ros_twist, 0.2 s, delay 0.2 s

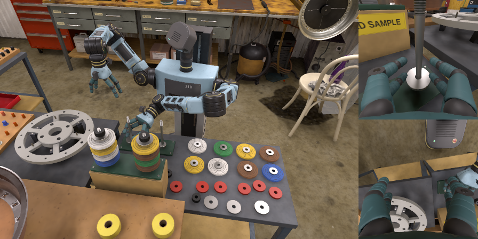R 329 -316 984, 0 0 -100, 0 100 0, 112, tips 19 -66 131, 19 66 131, -19 66 131, -19 -66 131. L 443 -151 840, 89 -35 -31, -37 -93 0, 43, tips 19 30 131, 19 -29 131, -19 -31 131, -19 31 131. Base. Camera 1088 273 1610, -71 -21 -67, -29 96 1

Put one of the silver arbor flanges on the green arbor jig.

right_twist: {linear: {x: 0.000, y: 0.000, z: 0.000}, angular: {x: 0.00, y: 0.00, z: 0.00}}
right_gripper: {position: 0.112}
right_thumb: {thumb_x: 0.000, thumb_y: 0.000, thumb_z: 0.000}
right_index: {index_x: 0.000, index_y: 0.000, index_z: 0.000}
right_middle: {middle_x: 0.000, middle_y: 0.000, middle_z: 0.000}
right_ring: {ring_x: 0.000, ring_y: 0.000, ring_z: 0.000}
left_twist: {linear: {x: 0.000, y: 0.000, z: 0.000}, angular: {x: 0.00, y: 0.00, z: 0.00}}
left_gripper: {position: 0.064}
left_thumb: {thumb_x: 0.000, thumb_y: 0.000, thumb_z: 0.000}
left_index: {index_x: 0.000, index_y: 0.000, index_z: 0.000}
left_middle: {middle_x: 0.000, middle_y: -0.035, middle_z: 0.007}
left_ring: {ring_x: 0.000, ring_y: 0.035, ring_z: 0.010}
cmd_vel: {linear: {x: 0.000, y: 0.000}, angular: {z: 0.00}}
